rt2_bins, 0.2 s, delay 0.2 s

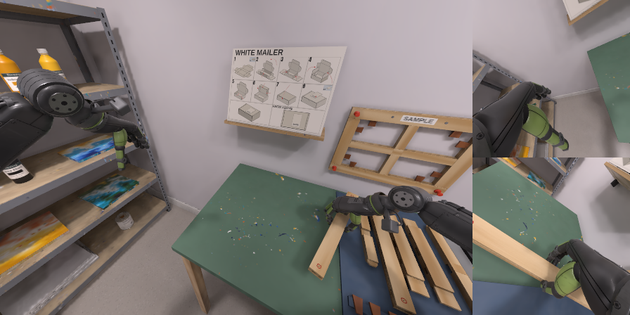R 472 -341 85, 0 -1 -100, 67 75 -1, 35, tips 15 18 124, 24 67 126, 7 67 125, -10 41 57, -22 41 52. L 502 330 338, 1 0 -100, -100 0 -1, 96, tips 15 12 123, 21 -106 124, 4 -106 125, -13 -107 122, -28 -104 102. Base. Camera 111 4 588, 84 4 -54, 5 -100 0

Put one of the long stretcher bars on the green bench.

0 121 146 128 129 128 111 202 128 128 128 128 128 128 128 128 129 128 129 127 128 128 128 128 128 128 128 128 128 0 128 128 128 128 128 128 128 128 128 128 128 128 128 128 128 128 128 128
